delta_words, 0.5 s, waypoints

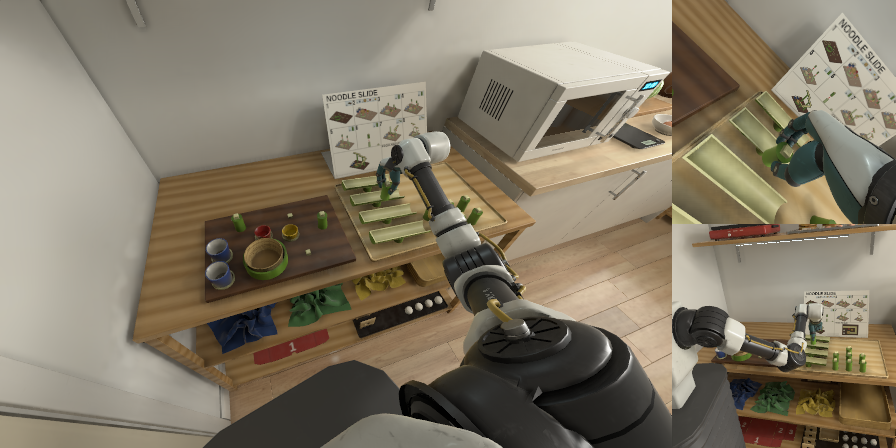R 170 542 634, 0 100 0, -48 0 88, 25, tips 15 27 125, 24 66 125, 6 66 125, -10 41 57, -22 41 52. Base. Head -29 47. Camera 1450, 1 75 66, 100 -1 0

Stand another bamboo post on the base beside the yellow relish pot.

R left 131 up 5 near 22 tipaway 0 close 14t501512497i499494498m500495498r499501499l500500499 B500500500
